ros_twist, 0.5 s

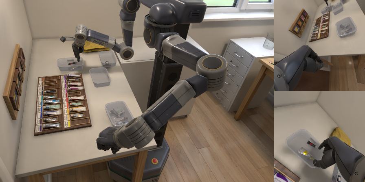R 384 -310 75, -1 8 -100, 16 -98 -8, 28, tips 15 17 125, 15 75 126, 6 43 74, -10 40 66, -21 39 60. L 334 500 153, 0 0 -100, -50 87 0, 0, tips 14 -39 124, 18 -50 125, 7 -43 73, -10 -41 65, -21 -40 59. Base. Camera 451 947 804, -30 -72 -63, -95 31 9

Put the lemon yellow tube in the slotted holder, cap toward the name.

right_twist: {linear: {x: 0.001, y: 0.008, z: -0.001}, angular: {x: 0.00, y: 0.00, z: 0.06}}
right_gripper: {position: 0.014}
right_thumb: {thumb_x: 0.000, thumb_y: 0.007, thumb_z: 0.000}
right_index: {index_x: 0.000, index_y: -0.009, index_z: 0.000}
right_middle: {middle_x: 0.000, middle_y: 0.002, middle_z: 0.000}
right_ring: {ring_x: -0.003, ring_y: 0.000, ring_z: 0.001}
right_little: {little_x: 0.002, little_y: 0.000, little_z: 0.000}
left_twist: {linear: {x: 0.000, y: 0.000, z: 0.000}, angular: {x: 0.00, y: 0.00, z: 0.00}}
left_gripper: {position: 0.000}
left_thumb: {thumb_x: 0.000, thumb_y: 0.000, thumb_z: 0.000}
left_index: {index_x: 0.000, index_y: 0.000, index_z: 0.000}
left_middle: {middle_x: 0.000, middle_y: 0.000, middle_z: 0.000}
left_ring: {ring_x: 0.000, ring_y: 0.000, ring_z: -0.003}
left_little: {little_x: 0.000, little_y: 0.000, little_z: 0.000}
cmd_vel: {linear: {x: 0.000, y: 0.000}, angular: {z: 0.000}}
